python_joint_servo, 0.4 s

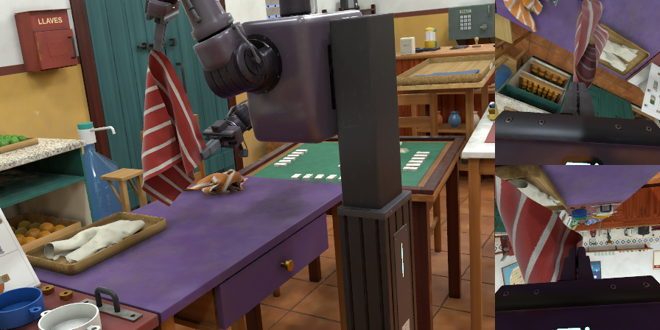R joints 76 66 -106 121 -9 24 57, 400 -20 997, 6 95 -31, -100 6 -1, 2. L joints 165 14 -119 101 -67 47 -165, 453 38 1302, 38 0 -92, -35 92 -15, 1. Torso joints 748. Base. Camera -643 1170 1341, 58 -78 -24, -81 -58 -11
right.servo_j([1.321, 1.151, -1.842, 2.106, -0.154, 0.421, 1.000])
right.gripper.move(0.002)
left.servo_j([2.875, 0.252, -2.081, 1.757, -1.163, 0.813, -2.873])
left.gripper.move(0.001)
torso.move(0.748)
base.move(0.000, 0.000, 0.000)

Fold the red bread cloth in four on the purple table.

right.servo_j([1.531, 1.274, -1.780, 2.201, -0.475, 0.411, 1.033])
right.gripper.move(0.000)
left.servo_j([2.875, 0.362, -2.063, 1.829, -1.231, 0.779, -2.732])
left.gripper.move(0.000)
